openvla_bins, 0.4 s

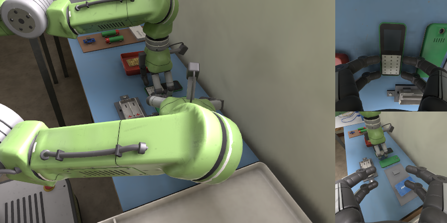R 32 -7 538, 0 -17 99, 100 6 1, 59, tips 19 -38 139, 18 38 139, -18 37 139, -18 -38 139. L -35 -63 785, -5 72 70, 40 65 -64, 42, tips 18 29 130, 18 -28 130, -18 -29 130, -18 29 131. Base. Camera 513, 5 -71 -71

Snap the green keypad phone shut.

128 128 128 128 128 128 121 128 128 128 128 128 128 128 128 128 128 128 128 153 135 96 129 128 129 106 128 130 130 128 125 130 128 125 130 128 130 129 128 128 128
